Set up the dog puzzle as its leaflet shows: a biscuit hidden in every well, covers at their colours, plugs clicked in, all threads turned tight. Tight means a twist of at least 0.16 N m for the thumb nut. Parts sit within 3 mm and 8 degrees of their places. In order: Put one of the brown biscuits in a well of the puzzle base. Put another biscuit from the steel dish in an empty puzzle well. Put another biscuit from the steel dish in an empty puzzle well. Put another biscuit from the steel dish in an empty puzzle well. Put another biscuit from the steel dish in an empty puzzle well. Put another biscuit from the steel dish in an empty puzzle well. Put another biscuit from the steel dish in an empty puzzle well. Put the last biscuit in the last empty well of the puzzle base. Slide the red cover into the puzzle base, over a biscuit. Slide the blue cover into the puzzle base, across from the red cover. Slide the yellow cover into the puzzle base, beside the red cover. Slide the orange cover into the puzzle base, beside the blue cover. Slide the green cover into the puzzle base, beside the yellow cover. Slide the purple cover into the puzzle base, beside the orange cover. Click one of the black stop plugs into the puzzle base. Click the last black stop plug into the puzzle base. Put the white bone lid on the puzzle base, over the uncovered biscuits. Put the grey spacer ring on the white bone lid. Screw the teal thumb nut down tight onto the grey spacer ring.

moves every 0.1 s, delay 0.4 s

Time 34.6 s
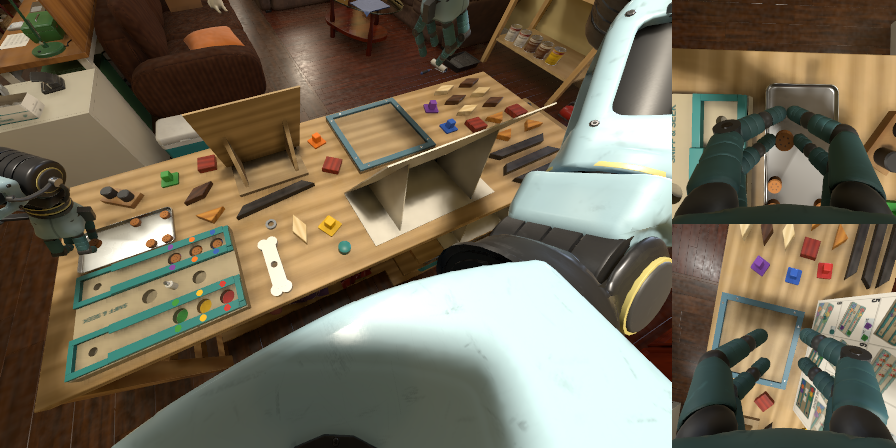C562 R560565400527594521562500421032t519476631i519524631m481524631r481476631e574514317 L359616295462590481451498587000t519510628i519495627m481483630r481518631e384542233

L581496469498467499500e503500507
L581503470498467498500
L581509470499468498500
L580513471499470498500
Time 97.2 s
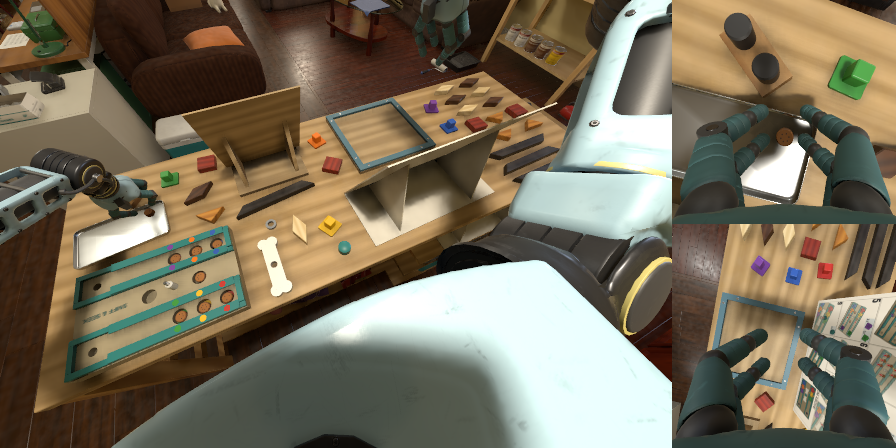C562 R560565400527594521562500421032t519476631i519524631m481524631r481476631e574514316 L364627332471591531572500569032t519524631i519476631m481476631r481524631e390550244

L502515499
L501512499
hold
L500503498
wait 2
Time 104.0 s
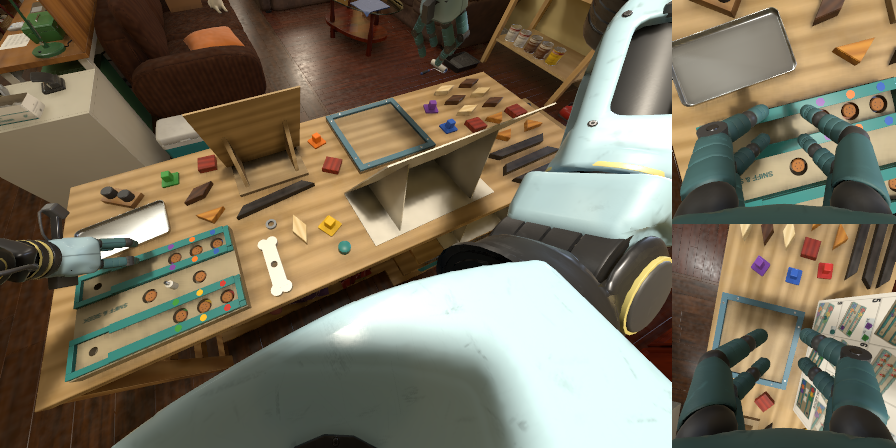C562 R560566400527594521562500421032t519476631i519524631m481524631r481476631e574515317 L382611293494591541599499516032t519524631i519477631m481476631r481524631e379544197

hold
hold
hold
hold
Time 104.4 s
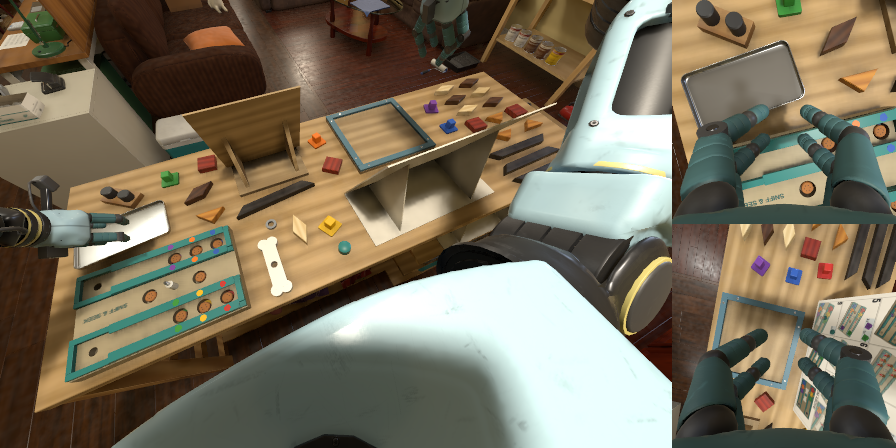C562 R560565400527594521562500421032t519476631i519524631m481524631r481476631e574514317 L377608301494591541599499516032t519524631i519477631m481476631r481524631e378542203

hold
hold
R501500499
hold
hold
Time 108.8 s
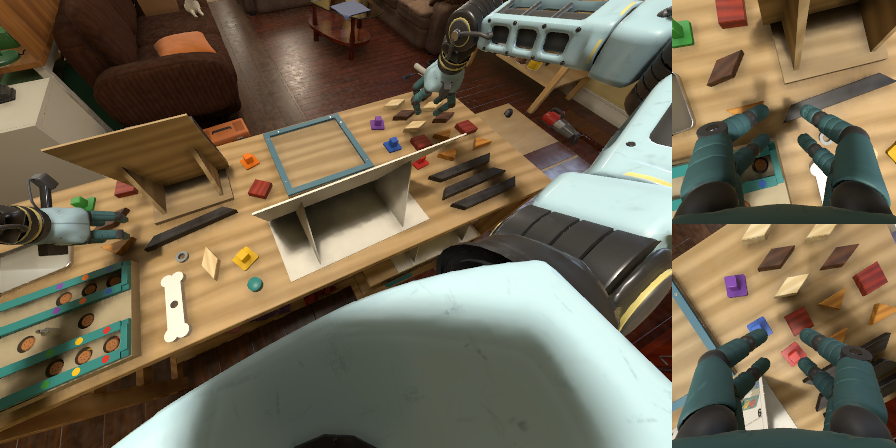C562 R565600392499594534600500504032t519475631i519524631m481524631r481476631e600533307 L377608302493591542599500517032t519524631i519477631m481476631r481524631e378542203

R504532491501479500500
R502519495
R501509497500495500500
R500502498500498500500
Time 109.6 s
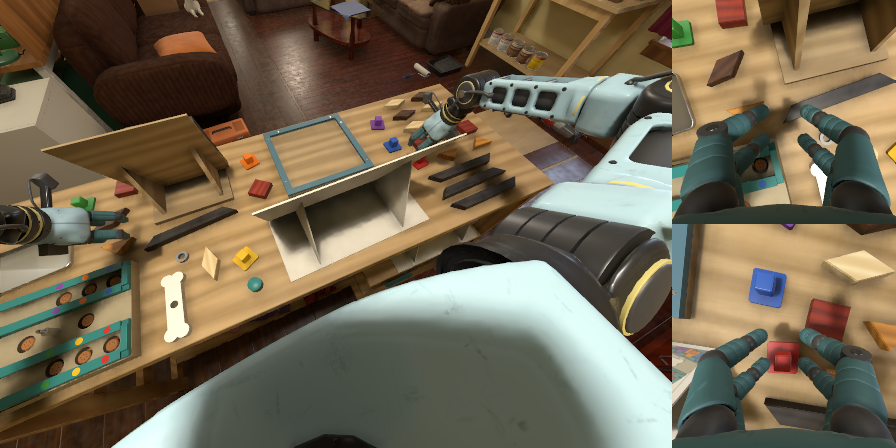C562 R567624386480594528582500558032t519475631i519524631m481524631r481476631e604543304 L377608302493591542599500517032t519524631i519477631m481476631r481524631e378542204

R501499496500503500500
R502501494500506500500
R502507494500506500500
R501513496
R500515497
R500515498
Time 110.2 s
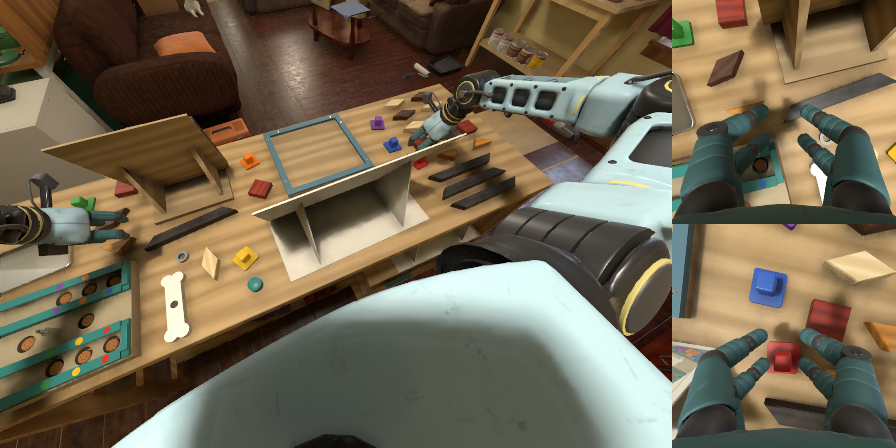C562 R567624385481594528583500556032t519475631i519524631m481524631r481476631e605543303 L377608302493591542599500517032t519524631i519477631m481476631r481524631e378542203

hold
hold
R500500499
hold
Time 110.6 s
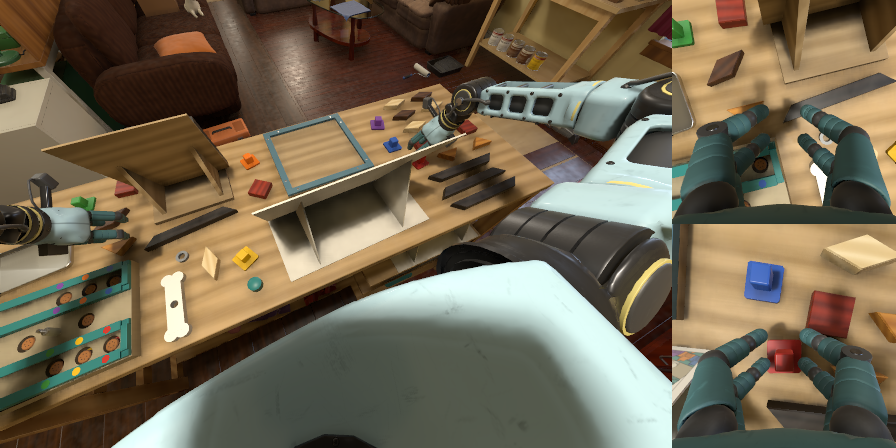C562 R567628385482594529585500553032t519475631i519524631m481524631r481476631e603543305 L377608302493591542599500517032t519524631i519477631m481476631r481524631e378542204

hold
hold
hold
R500500498t500512500i500488500m500488500r500512500
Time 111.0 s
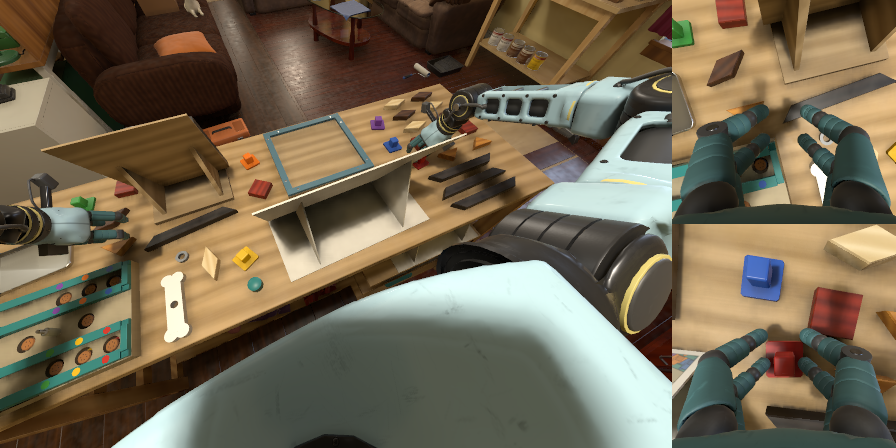C562 R567630385482594529585500553032t519475631i519524631m481524631r481476631e603542306 L377608302493591542599500517032t519524631i519477631m481476631r481524631e378542204

hold
Rt500506500i500494500m500494500r500506500
Rt500501499i500497498m500495498r500505498
Rt500502497i500494496m500490495r500510495
Rt500505497i500491495m500487494r500513494
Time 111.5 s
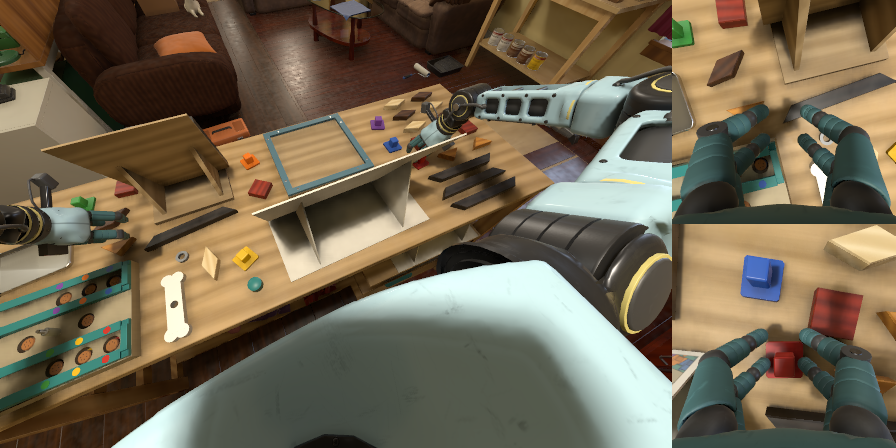C562 R567630385482594529585500553021t519482631i519519631m481519631r481481631e603542306 L377608302493591542599500517032t519524631i519477631m481476631r481524631e378542204

Rt500504498i500493497
R500497499
R500488498500499500500r500512496
R500476497500497500500
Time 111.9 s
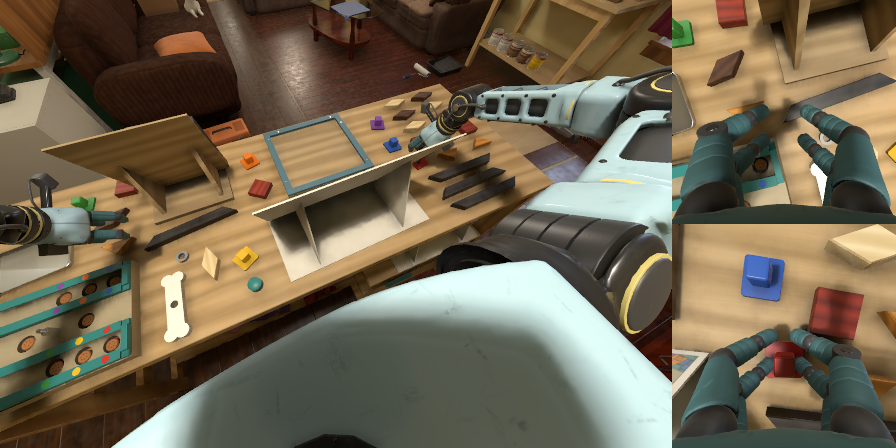C562 R567630385482594529585500553008t519487629i519512629m481518631r481482631e603542306 L377608302493591542599500517032t519524631i519477631m481476631r481524631e378542204

R499459493501492500500
R498444488500487500500m500488496e518534476
R496433483500482500500e513534479
R496427480500478500500
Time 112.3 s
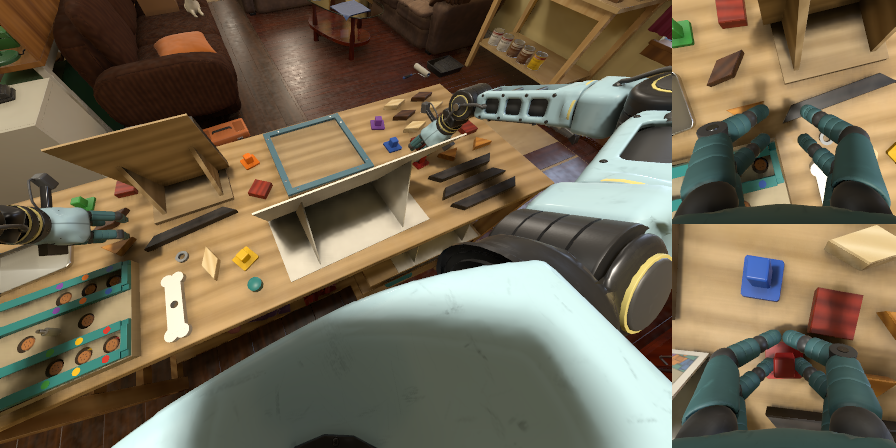C562 R567628385482594529584500554000t519490628i519506627m481518631r481483631e604543304 L377608302493591542599500517032t519524631i519477631m481476631r481524631e378542203

R496424478500474499500
R496423477500472499500
R496422476499470499500
R495422475499470500500
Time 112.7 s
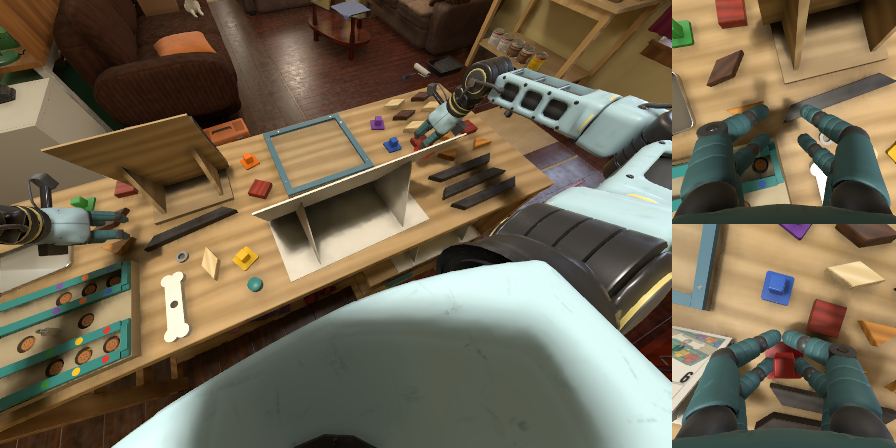C562 R566610381477594526575500566000t519490628i519506627m481518631r481482631e609555296 L377608302493591542599500517032t519524631i519477631m481476631r481524631e378542204

R495423473499469500500
R494425470499470500500
R493429462499471500500
R492436457499474499500
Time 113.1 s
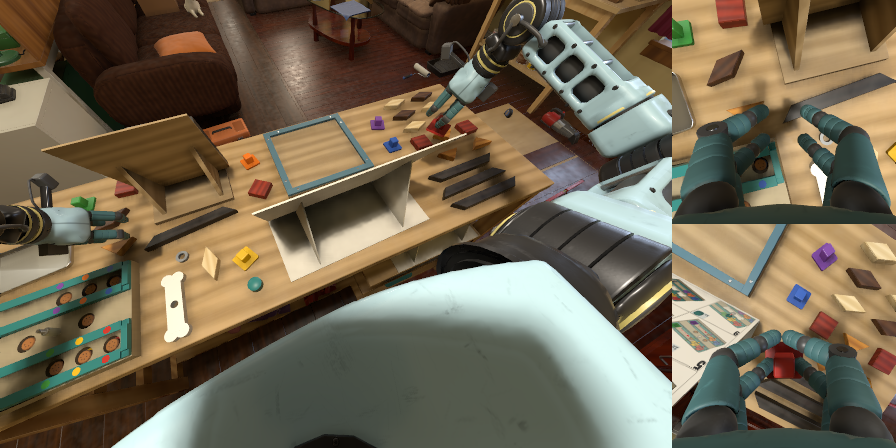C562 R565584374471594518551499586000t519490628i519506626m481518631r481482631e609553297 L377608302493591542599500517032t519524631i519477631m481476631r481524631e378542204

R494453461499480499500
R495472469499487499500
R497485476499492500500
R497490480499494500500
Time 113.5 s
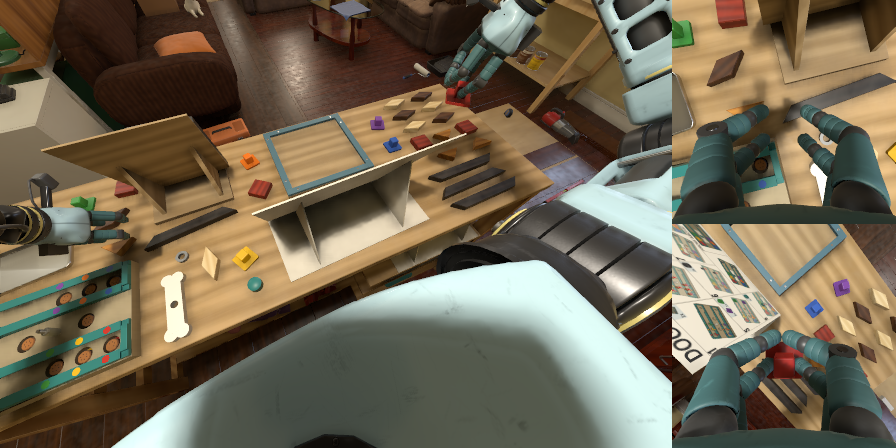C562 R563560364466594508520499598000t519490628i519506626m481518631r481482631e608545298 L377608302493591542599500517032t519524631i519477631m481476631r481524631e378542204

R497491481499494500500
R496492482499495501500
R496495482499496501500
R497497483499496500500e502502497
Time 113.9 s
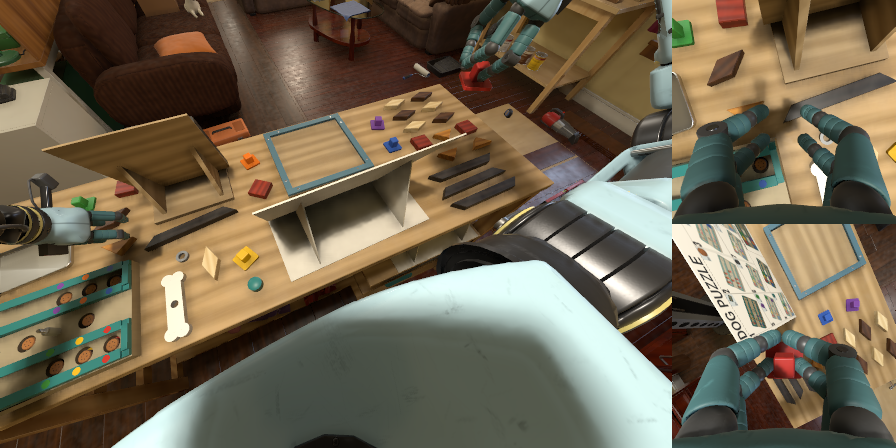C562 R561550354466594503505499600000t519490628i519506626m481518631r481482631e608544298 L377608302493591542599500517032t519524631i519477631m481476631r481524631e378542204

R498498484e503500495
R499498488500497500500
Re501497498
hold
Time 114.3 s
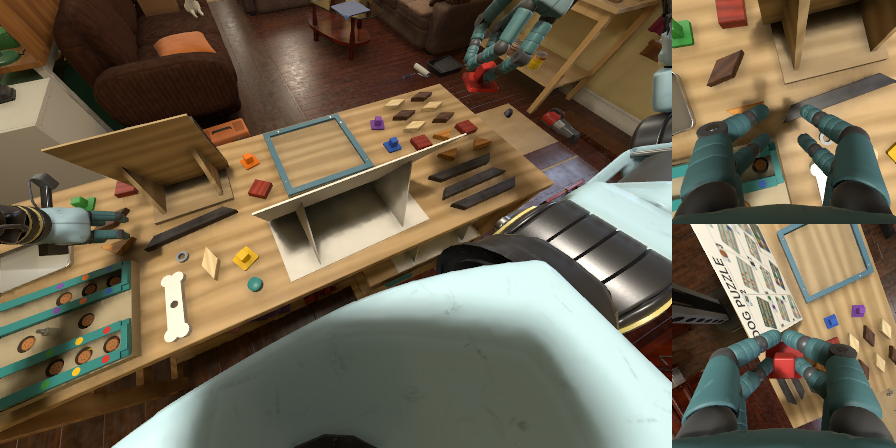C562 R560548348465594500499499600000t519490628i519506626m481518631r481482631e609546298 L377608302493591542599500517032t519524631i519477631m481476631r481524631e378542204

hold
hold
R500500499e499499500
hold
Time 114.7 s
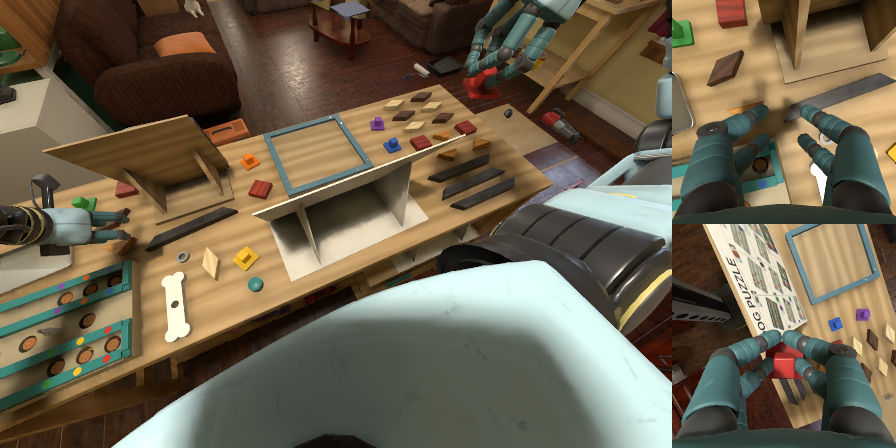C562 R559548345466594499496499600000t519490628i519506626m481518631r481482631e610546296 L377609302493591542599500517032t519524631i519477631m481476631r481524631e378543204

hold
Re499499500
hold
hold
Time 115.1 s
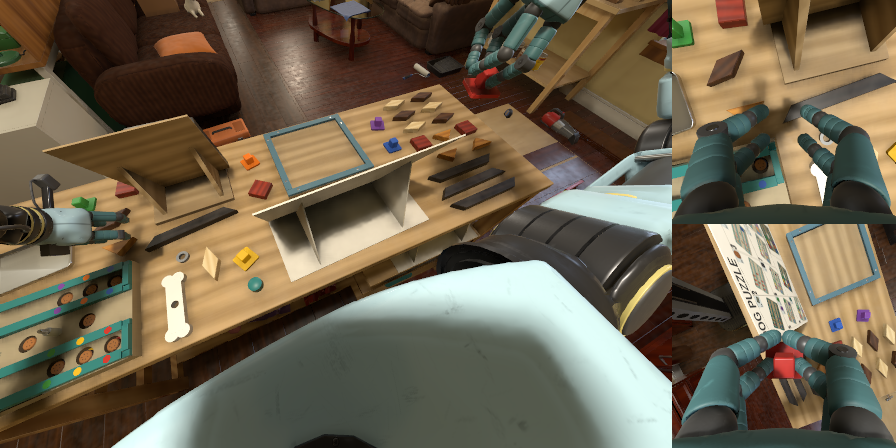C562 R559548345466594499496500600000t519490628i519506626m481518631r481482631e610546296 L377609302493591542599500517032t519524631i519477631m481476631r481524631e378543204

Re499499500
hold
hold
Re499499500
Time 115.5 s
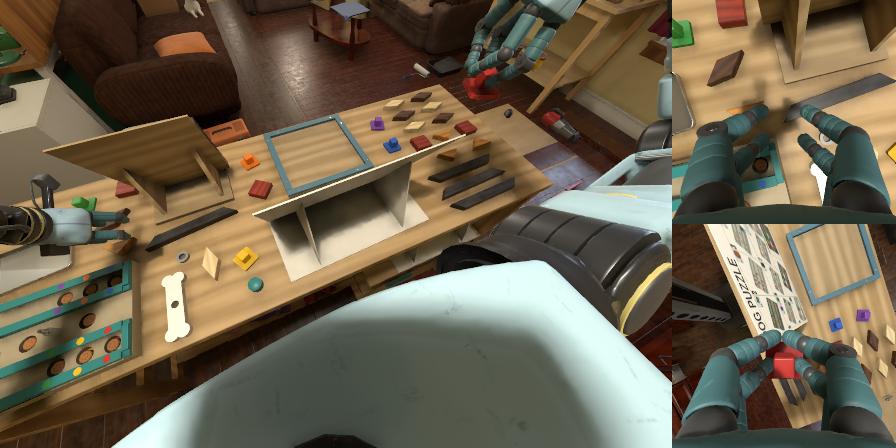C562 R559548345465594499496499600000t519490628i519506626m481518631r481482631e610546296 L377609302493591542599500517032t519524631i519477631m481476631r481524631e378543204

hold
Re499499500
hold
Re499499500
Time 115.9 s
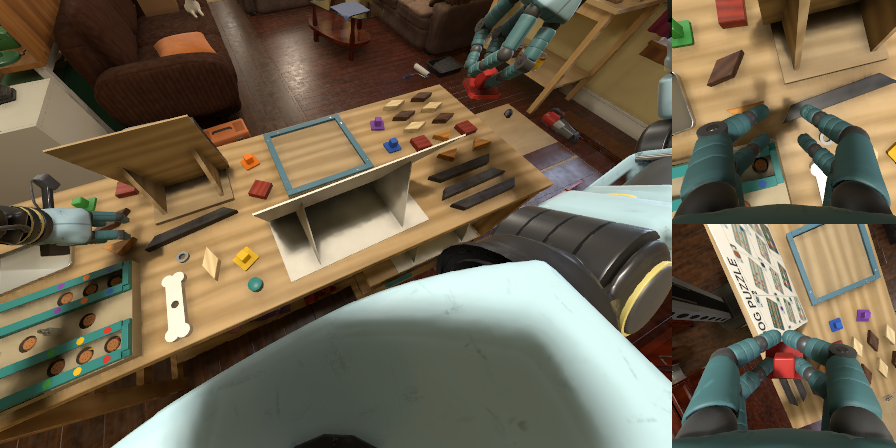C562 R559548345466594499496500600000t519490628i519506626m481518631r481482631e610546296 L377609302493591542599500517032t519524631i519477631m481476631r481524631e378543204

hold
hold
Re499499501
Re499499500
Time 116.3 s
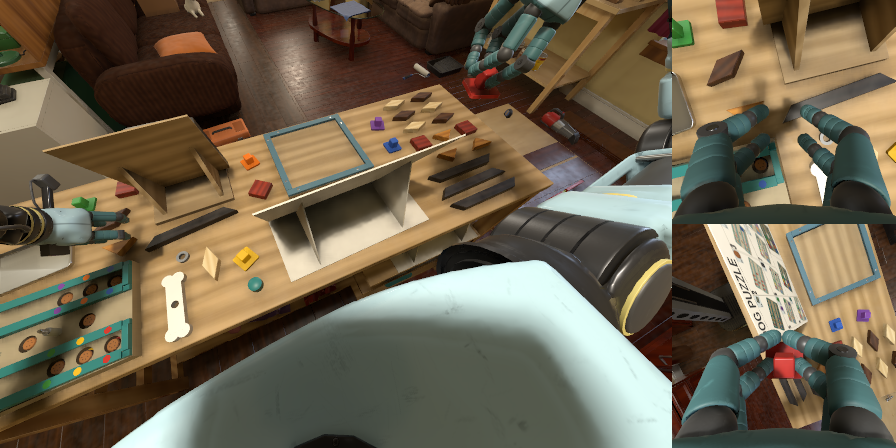C562 R559548345466594499496499600000t519490628i519506626m481518631r481482631e610546296 L377609302493591542599500517032t519524631i519477631m481476631r481524631e378543204

hold
hold
hold
hold
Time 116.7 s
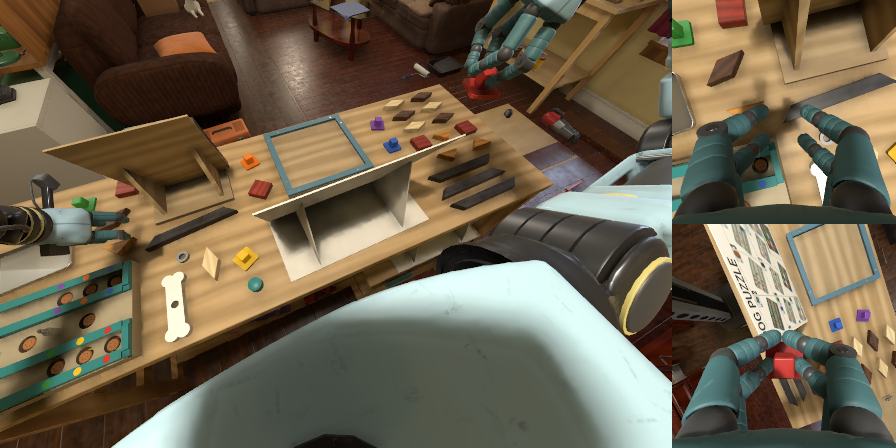C562 R559548345466594499496500600000t519490628i519506626m481518631r481482631e610546296 L377609302493591542599500517032t519524631i519477631m481476631r481524631e378543204

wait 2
B499504507
B496512520
B492521536
B489530551
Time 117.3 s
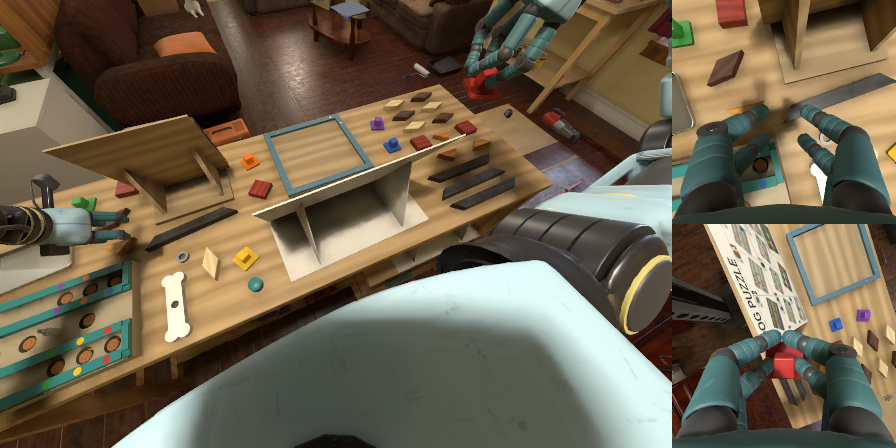C562 R559548345466594499496499600000t519490628i519506626m481518631r481482631e610546296 L377609302493591542599500517032t519524631i519477631m481476631r481524631e378543204

B486536561
B484539567
B484540569
B485538566
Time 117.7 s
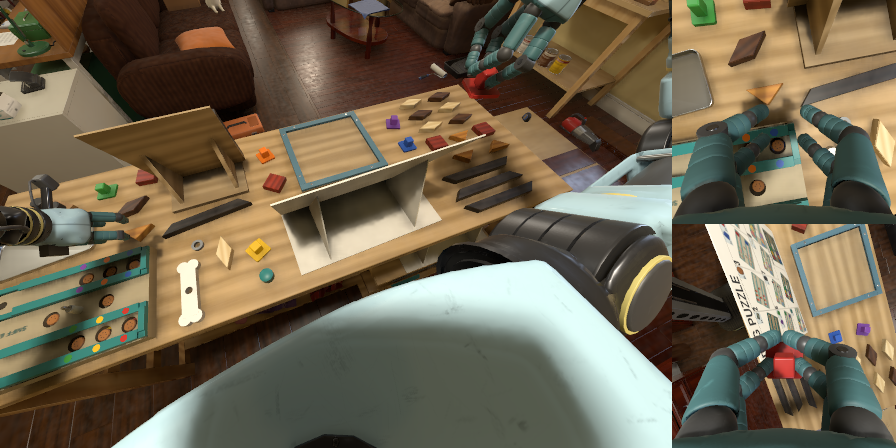C562 R559549344465594499496500600000t519490628i519506626m481518631r481482631e608545295 L376608301492591542599500517032t519524631i519477631m481476631r481524631e376543202

B487534558
B490527546
B493518531
B497508515
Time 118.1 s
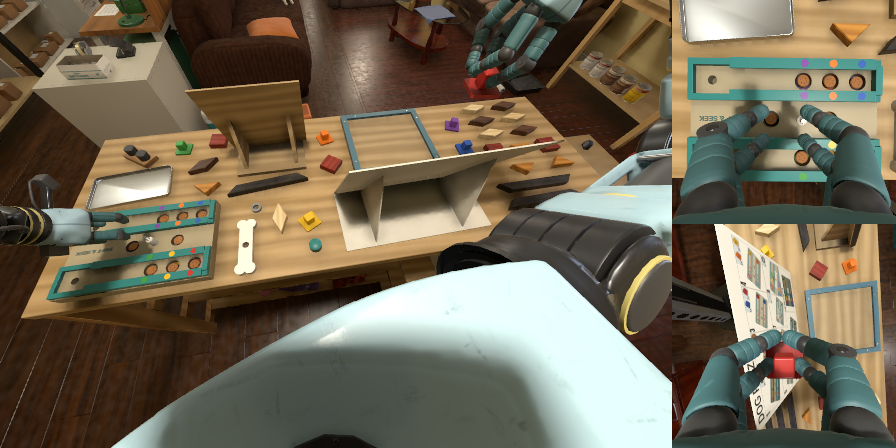C562 R560548345466594499496499600000t519490628i519506626m481518631r481482631e611546296 L377609302493590542599500517032t519524631i519477631m481476631r481524631e379543204

hold
B501500501
B501501502
B502502504
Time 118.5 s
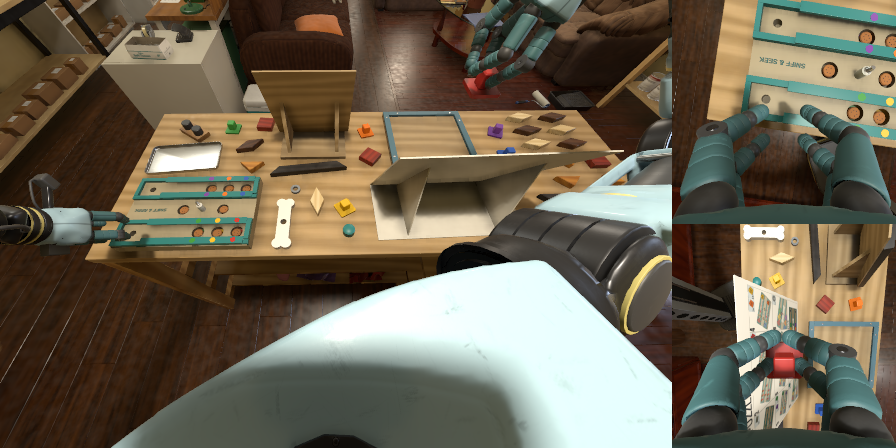C562 R560548345466594499496499600000t519490628i519506626m481518631r481482631e612546297 L377609303493590542599499517032t519524631i519477631m481476631r481524631e380543205

B503502505
B503502507
B503503508
B504503509
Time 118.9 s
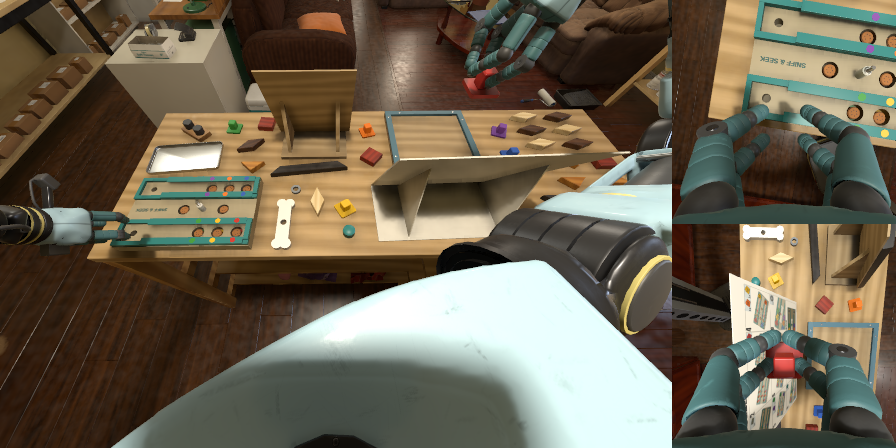C562 R559548345465594499496500600000t519490628i519506626m481518631r481482631e609545296 L376608302492591542599500517032t519524631i519477631m481476631r481524631e377543203

B505503510
B505504511
B505504512
B505504512
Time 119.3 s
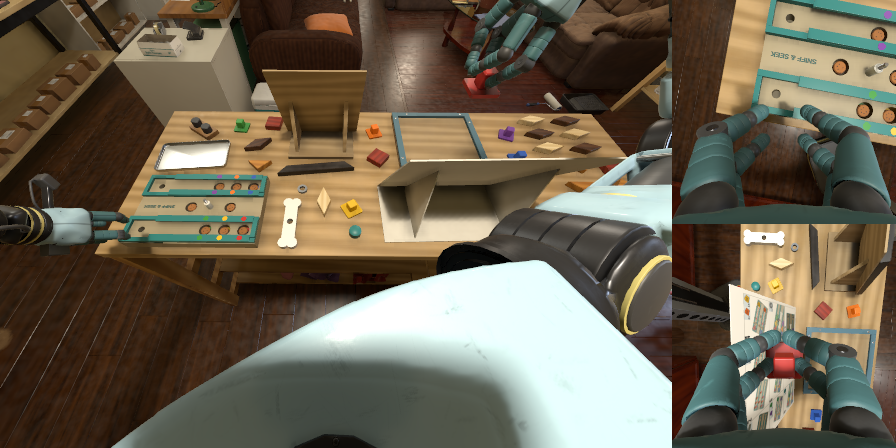C562 R559548345465594499496499600000t519490628i519506626m481518631r481482631e610545296 L377609302493591542599500517032t519524631i519477631m481476631r481524631e378543204

B506505513
B507506515
B507505516
B507505516
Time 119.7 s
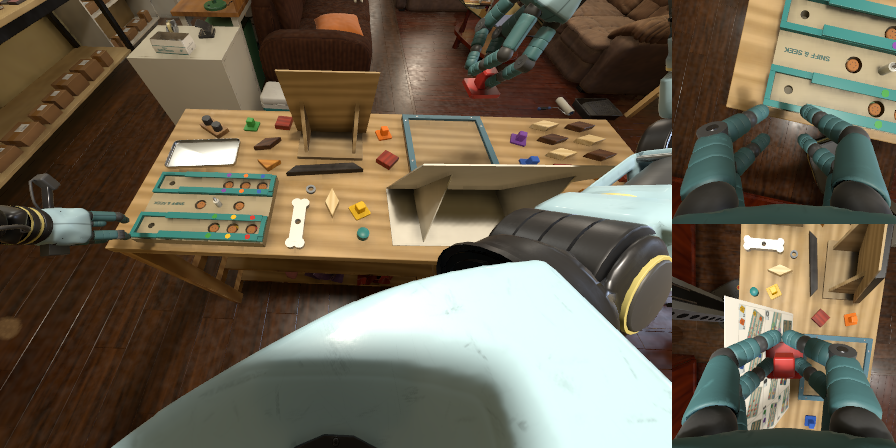C562 R559548345466594499496500600000t519490628i519506626m481518631r481482631e610545296 L377609302493591542599500517032t519524631i519477631m481476631r481524631e378543204

B507506516
B507506517
B508506517
B508506517
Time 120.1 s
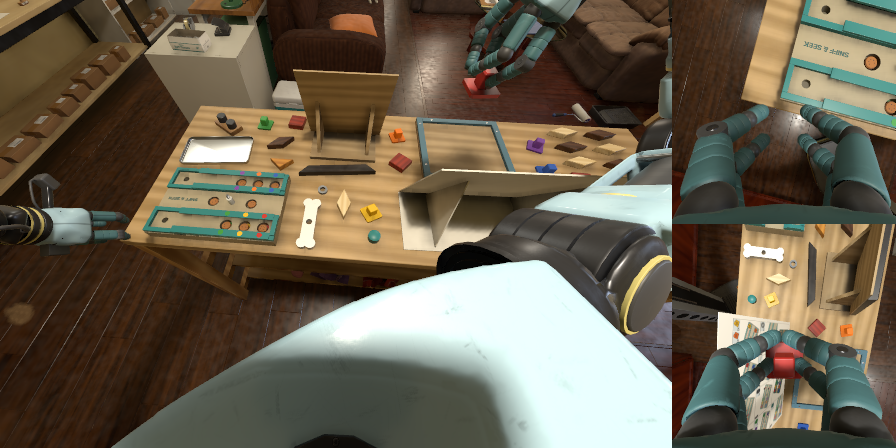C562 R559548345466594499496500600000t519490628i519506626m481518631r481482631e610545296 L377609302493591542599500517032t519524631i519477631m481476631r481524631e378543204

B508506518
B508506518
B508507518
B508507518
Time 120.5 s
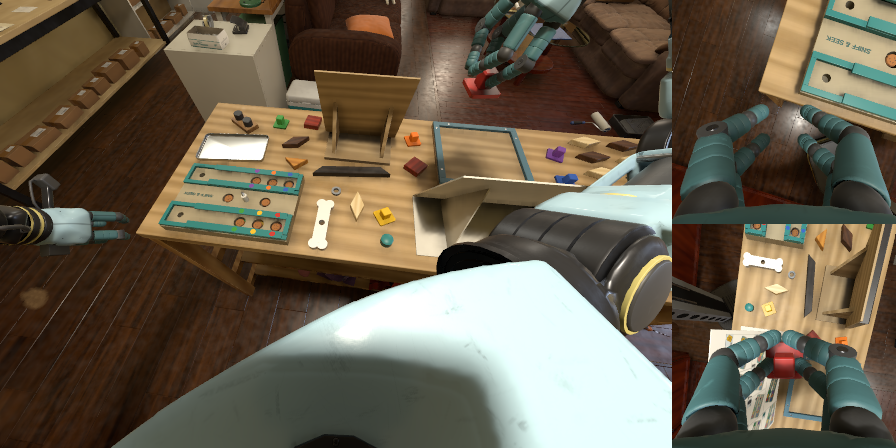C562 R559548345465594499496499600000t519490628i519506626m481518631r481482631e610546296 L377608302493590542599500517032t519524631i519477631m481476631r481524631e378543204

B508506518
B508506517
B507506517
B507506517
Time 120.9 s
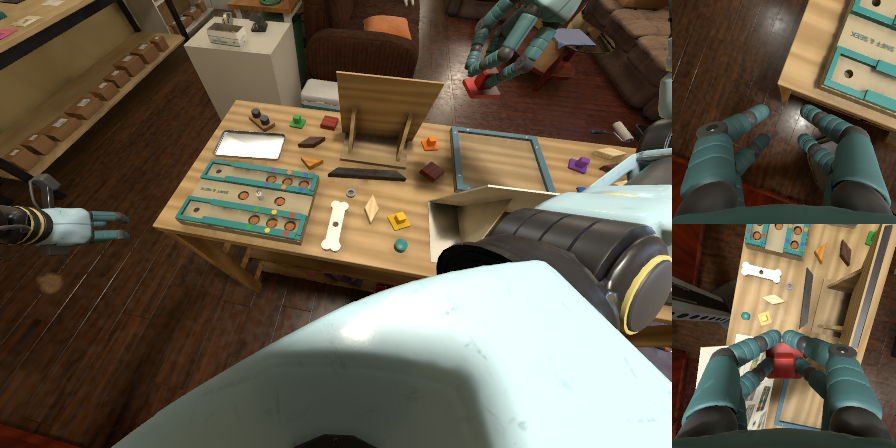C562 R559548345466594499496500600000t519490628i519506626m481518631r481482631e610545296 L377609302493591542599500517032t519524631i519477631m481476631r481524631e378543204

B507506516
B507505515
B507505515
B506505515
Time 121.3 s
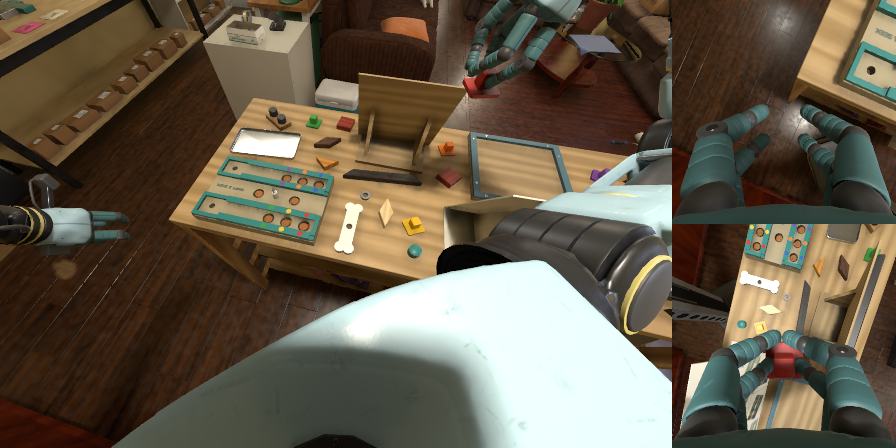C562 R559548345466594499496500600000t519490628i519506626m481518631r481482631e610545296 L377609302493591542599500517032t519524631i519477631m481476631r481524631e378543204

B506505513
B506504512
B505504512
B504504511
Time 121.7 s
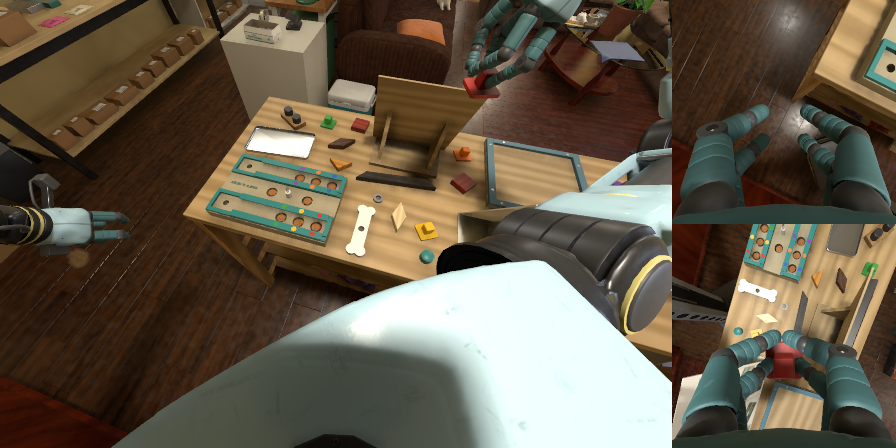C562 R559548345466594499496500600000t519490628i519506626m481518631r481482631e610545296 L377609302493591542599500517032t519524631i519477631m481476631r481524631e378543204

B504503509
B504503508
B503503507
B503502506
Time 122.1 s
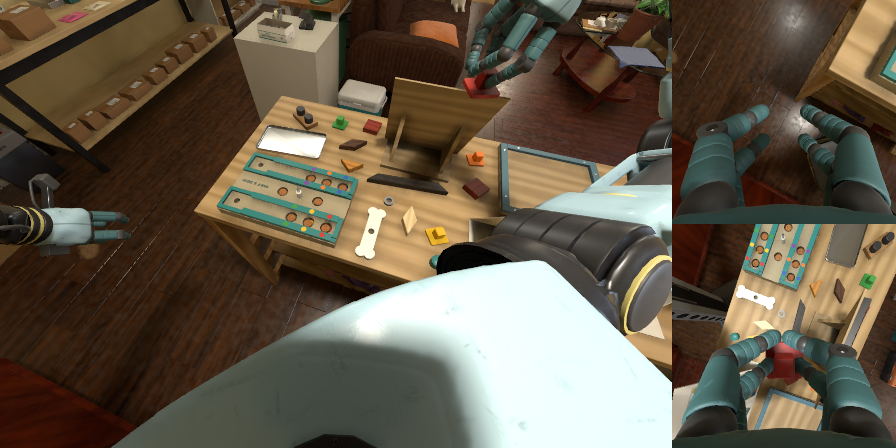C562 R559548345466594499496500600000t519490628i519506626m481518631r481482631e610545296 L377609302493591542599500517032t519524631i519477631m481476631r481524631e378543204

B502501505
B502501504
hold
hold
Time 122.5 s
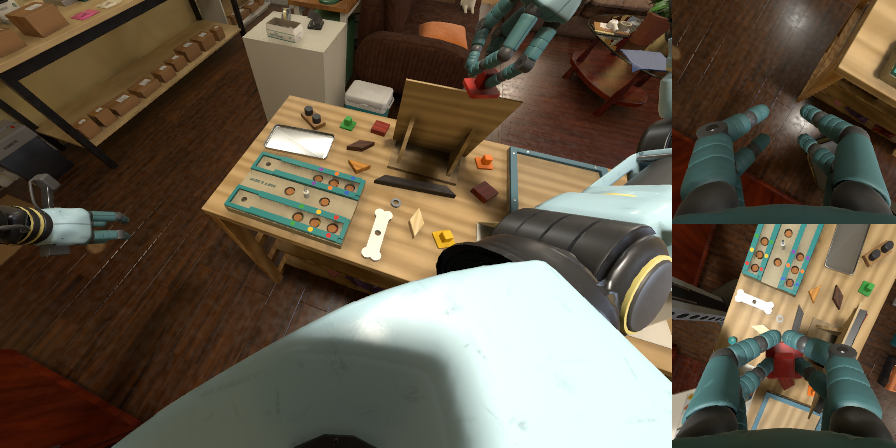C562 R559548345466594499496499600000t519490628i519506626m481518631r481482631e610546296 L377609302493591542599500517032t519524631i519477631m481476631r481524631e378543204

hold
hold
hold
hold
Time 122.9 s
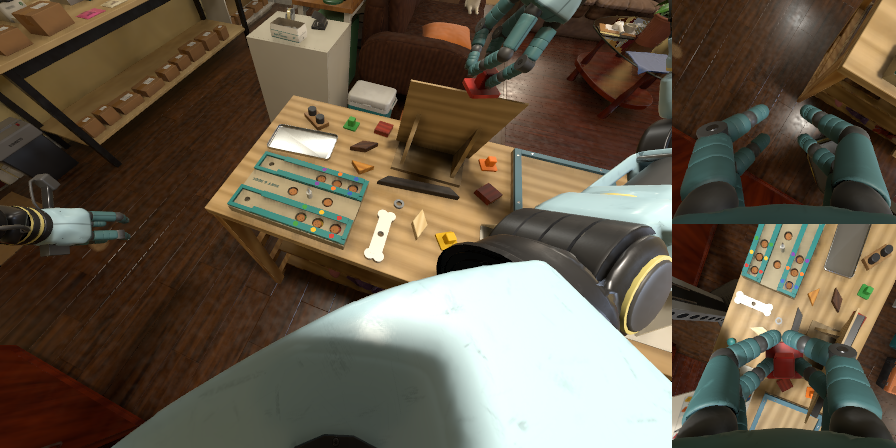C562 R559548345466594499496500600000t519490628i519506626m481518631r481482631e610545296 L377609302493591542599500517032t519524631i519477631m481476631r481524631e378543204

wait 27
R500497499 L500498499
R500491499e500491501 L500491499e500492501
R500482498e500482500 L500482499e500483501
R500475498e500475500 L500475499e500475501
R500473498e500473500 L500473498e500473501
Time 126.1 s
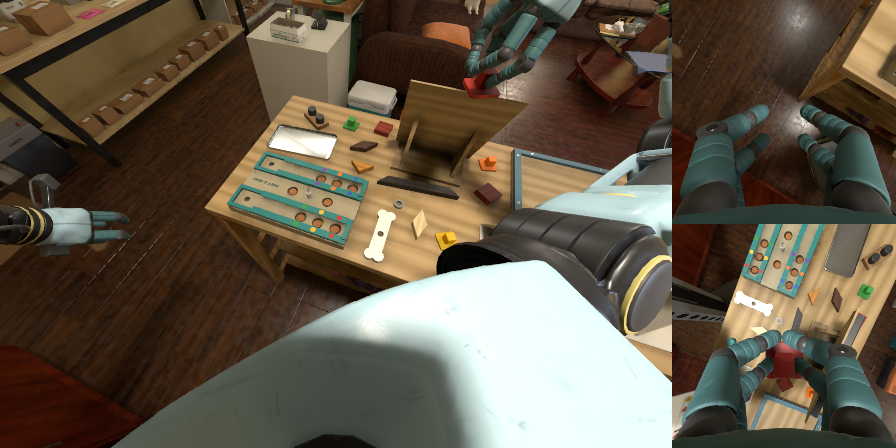C562 R559548345466594499496499600000t519490628i519506626m481518631r481482631e610545296 L377609302493591542599500517032t519524631i519477631m481476631r481524631e378543204

R500476498e500475500 L500476498e500475501
R500484499 L500484499e500483501
hold
hold
